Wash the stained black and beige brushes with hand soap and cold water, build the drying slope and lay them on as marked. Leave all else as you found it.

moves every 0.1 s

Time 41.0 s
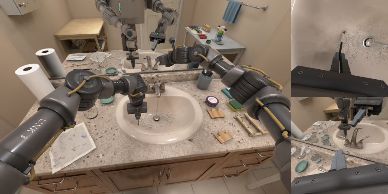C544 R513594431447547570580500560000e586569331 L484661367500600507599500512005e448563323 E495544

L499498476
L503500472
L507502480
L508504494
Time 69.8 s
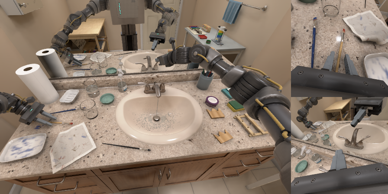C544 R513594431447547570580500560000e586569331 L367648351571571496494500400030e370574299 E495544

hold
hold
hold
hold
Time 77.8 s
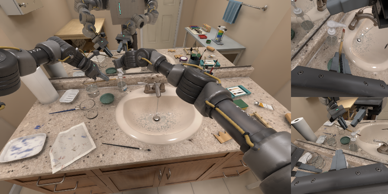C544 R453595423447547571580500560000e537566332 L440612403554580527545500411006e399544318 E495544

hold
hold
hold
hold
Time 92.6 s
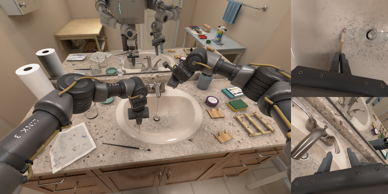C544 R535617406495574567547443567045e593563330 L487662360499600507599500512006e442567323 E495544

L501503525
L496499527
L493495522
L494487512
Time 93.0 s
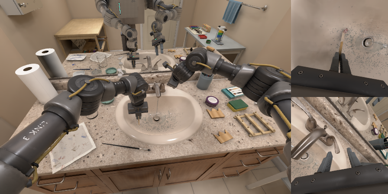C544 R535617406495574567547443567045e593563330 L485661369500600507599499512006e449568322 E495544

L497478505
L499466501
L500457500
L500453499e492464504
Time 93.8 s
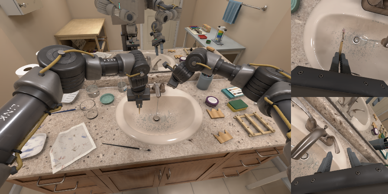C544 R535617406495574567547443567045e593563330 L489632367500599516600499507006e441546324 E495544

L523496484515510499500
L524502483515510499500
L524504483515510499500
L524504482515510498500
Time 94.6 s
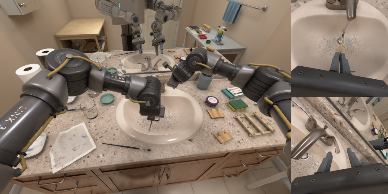C544 R535617406495574567547443567045e593563330 L507635357511585552598499480006e445548324 E495544

L512507518
L506505519
L502503515
L501501507
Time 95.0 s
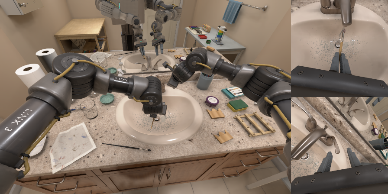C544 R535617406495574567547443567045e593563330 L511637364513583554598500478006e447551323 E495544

L500500501
hold
hold
L500500501
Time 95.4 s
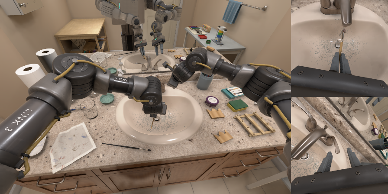C544 R535617406495574567547443567045e593563330 L511637364513583554597500478006e447551323 E495544

L500500503
L501501503
L501501503
hold
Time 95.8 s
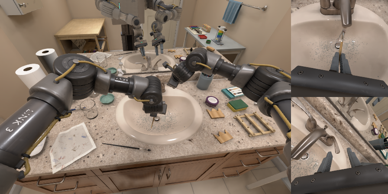C544 R535617406495574567547443567045e593563330 L511637365513583554598500478006e448551323 E495544

hold
L499499498
L499499497
L499499497
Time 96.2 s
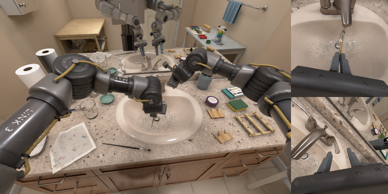C544 R535617406495574567547443567045e593563330 L511637364513583554597500478006e447551323 E495544

L499499497
hold
hold
L500500501
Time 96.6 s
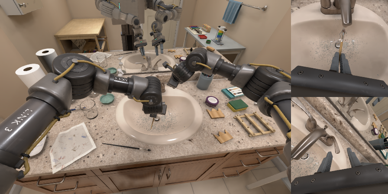C544 R535617406495574567547443567045e593563330 L511637364513583554598499478006e447551323 E495544

L501500502
L501501503
L501501503
hold
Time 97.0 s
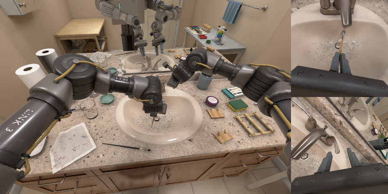C544 R535617406495574567547443567045e593563330 L511637365513583554598500478006e447551323 E495544

hold
L499499498
L499499497
L499499497
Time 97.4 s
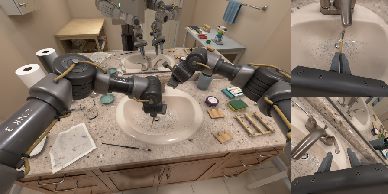C544 R535617406495574567547443567045e593563330 L511637364513583554597500478006e447551323 E495544

L499499497
hold
hold
hold
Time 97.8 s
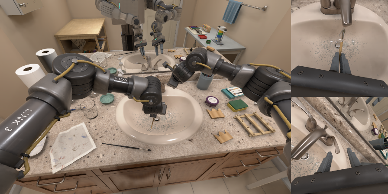C544 R535617406495574567547443567045e593563330 L511637364513583554598499478006e447551323 E495544

hold
hold
hold
hold
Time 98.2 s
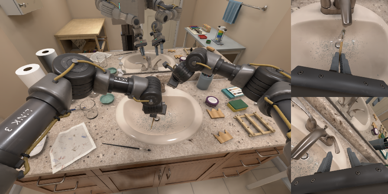C544 R535617406495574567547443567045e593563330 L511637364513583554598500478006e447551323 E495544

hold
hold
hold
hold
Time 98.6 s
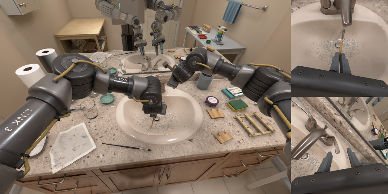C544 R535617406495574567547443567045e593563330 L511637364513583554598500478006e447551323 E495544

hold
hold
hold
hold
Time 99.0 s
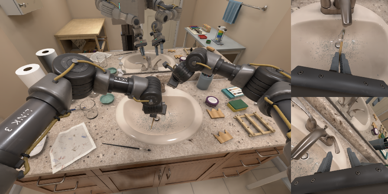C544 R535617406495574567547443567045e593563330 L511637364513583554598500478006e447551323 E495544

hold
hold
hold
hold
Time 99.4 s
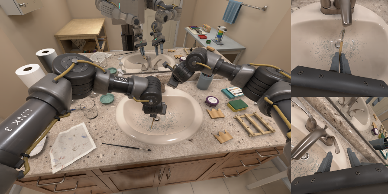C544 R535617406495574567547443567045e593563330 L511637364513583554598500478006e447551323 E495544

hold
hold
hold
hold
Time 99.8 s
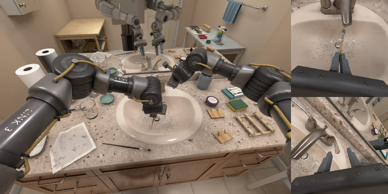C544 R535617406495574567547443567045e593563330 L511637364513583554598500478006e447551323 E495544

hold
hold
hold
hold
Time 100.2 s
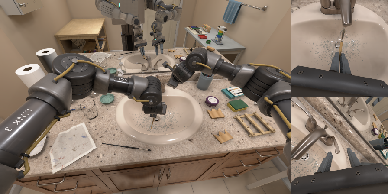C544 R535617406495574567547443567045e593563330 L511637364513583554598500478006e447551323 E495544

hold
hold
hold
hold
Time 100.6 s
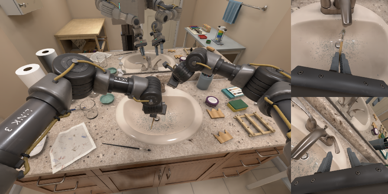C544 R535617406495574567547443567045e593563330 L511637364513583554598500478006e447551323 E495544

hold
hold
hold
hold
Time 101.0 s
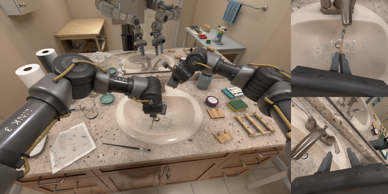C544 R535617406495574567547443567045e593563330 L511637364513583554598500478006e447551323 E495544

R499505504
R499511508
R499518511
R498520513
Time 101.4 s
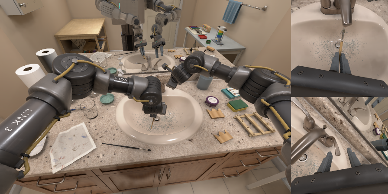C544 R535622410495574567547443567045e592565330 L511637364513583554598500478006e447551323 E495544

R498520511 L500500501
R499517508 L501500502
R500513505
R500509504
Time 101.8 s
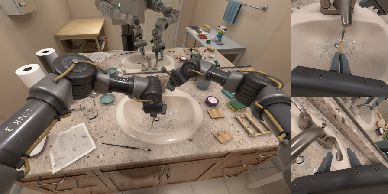C544 R535628413495574567547443567045e589569330 L511637364513583554597500478006e447551323 E495544

L500500500
hold
hold
R500500500
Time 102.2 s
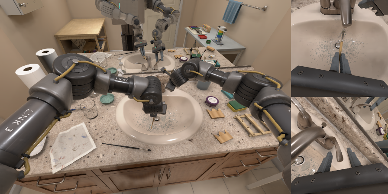C544 R535629414495574567547443567045e589569330 L511637364513583554597500478006e447551323 E495544

hold
hold
R500500500500500500460 L499499499
R499499499500500500460 L499499497
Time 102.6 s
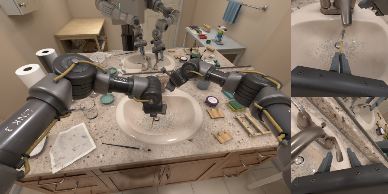C544 R535629414495574567547443567045e589569330 L511637364513583554598499478006e447551323 E495544

R499499499500500500460
R500499500500500500460
L500500501
R500500501500499500500 L501501503
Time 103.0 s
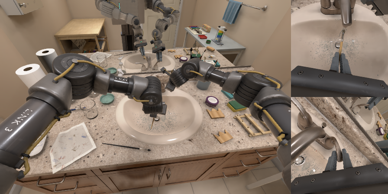C544 R535629414495574567547443567017e589569331 L511637364513583554598499478006e447551324 E495544

R501500503500494500500 L501501503
R502500505500488500500 L501501503
R502500506500484500500
R502500507500484500500 L500500501
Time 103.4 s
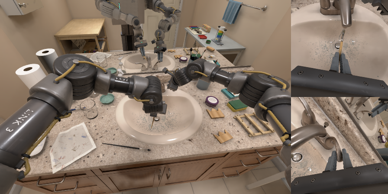C544 R535629415484574565534442574017e592569329 L511637365513583554598500478006e447551324 E495544

R502500507500484500500 L499499496
R502500507499484500500 L497497491
R501500507499484500500 L495495484
R501500507499484500500 L494493480
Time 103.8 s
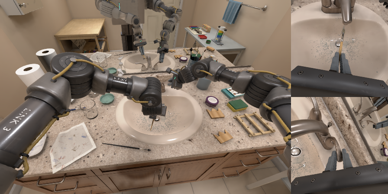C544 R536629418469574560517442580017e596568328 L510636360513583554597499478006e446550324 E495544

R500500507499485500500 L496494482
R499501508499484499500 L497496487
R499501508499484499500 L498499493
R498501508499485499500 L499500498
